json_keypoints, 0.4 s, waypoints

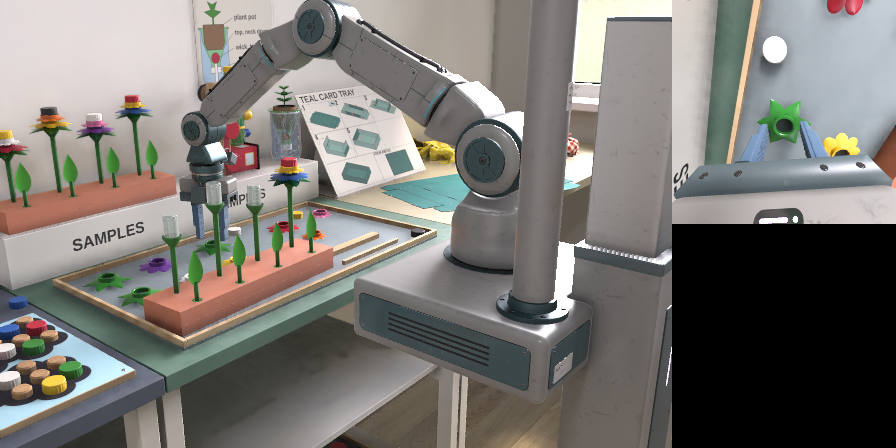R 686 77 820, -1 0 -100, -92 -40 1, 45. Base. Camera -443 908 1267, 65 -70 -30, -74 -68 -1
{"arm": {"points": [687.2, 77.1, 939.6, 715.7, 89.9, 819.4, 656.6, 63.9, 819.9]}, "base": [0.0, 0.0, 0.000]}

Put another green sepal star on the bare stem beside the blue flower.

{"arm": {"points": [686.4, 78.5, 925.8, 714.8, 91.2, 805.5, 655.6, 65.2, 806.1]}, "base": [-0.2, 0.0, 0.000]}
